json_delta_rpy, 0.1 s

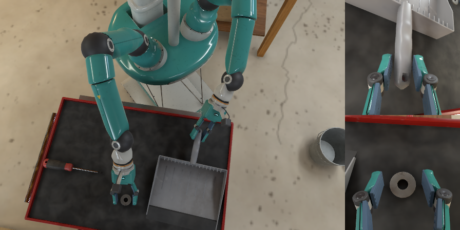R 553 -567 17, 59 -46 -67, -62 -79 0, 55. L 526 -229 50, 26 -74 -62, -62 -62 48, 29. Camera 668 -445 1001, -26 19 -95, 59 81 0

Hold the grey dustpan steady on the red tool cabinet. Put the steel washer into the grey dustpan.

{"right": {"position": {"x": -0.5, "y": 0.5, "z": 0.8}, "rotation": {"roll": 0.0, "pitch": -0.2, "yaw": -0.1}, "grip": 0.47}, "left": {"grip": 0.00}}
